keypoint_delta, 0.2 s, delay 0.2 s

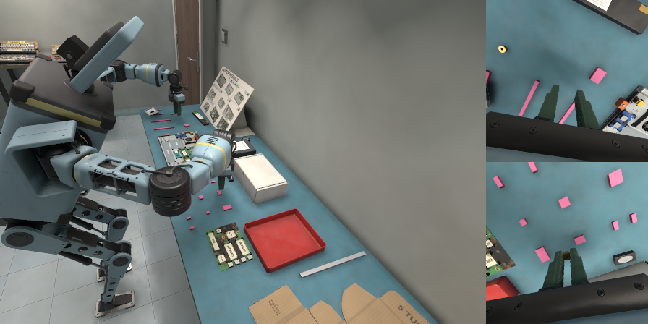R -29 639 733, -1 100 0, -25 0 97, 12. L -338 637 1366, 0 100 0, 67 0 -74, 27. Base. Camera 713, 5 58 81, 100 -9 0

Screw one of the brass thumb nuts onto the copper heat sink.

R459503613503501513498501486 L448518600514501523486501475 B500500500
